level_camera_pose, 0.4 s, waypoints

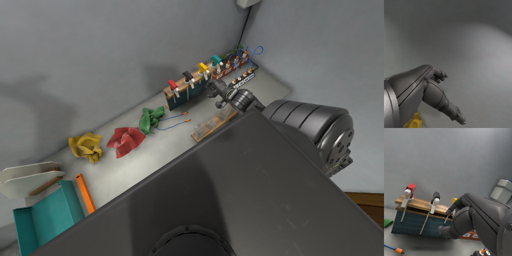R 78 496 419, -46 83 31, -20 -44 88, 18, tips 12 18 104, 13 61 105, 5 36 62, -8 33 55, -18 33 50. L -447 72 101, 3 31 95, 100 3 -5, 81, tips 13 10 103, 18 -89 104, 3 -89 105, -11 -90 102, -24 -88 86. Base. Head -34 66. Camera 783, 0 91 41, 100 0 0
R520624355454583531480456588018t500500500i500500500m500500500r500500500l500500500 L388518275503531595600503495081t500500500i500500500m500500500r500500500l500500500 B500500500 E500500

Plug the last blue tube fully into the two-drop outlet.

R516628355465585541474450582013t500502500m500501500r500500501l501500500
